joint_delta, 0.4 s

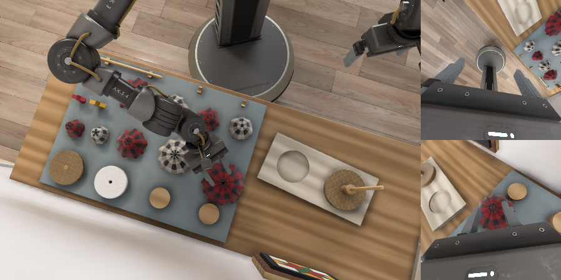R joints 69 56 -90 108 -30 -32 -82, 611 -283 115, 66 26 -71, 37 -93 0, 48. L joints 153 5 -138 112 -31 46 -166, 446 100 409, 0 0 -100, 0 -100 0, 110. Torso joints 813. Base. Camera 667 -325 1182, -15 4 -99, 23 97 0

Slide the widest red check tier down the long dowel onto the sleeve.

R483479497467523500483500 L499500499499500500499500 B500500500
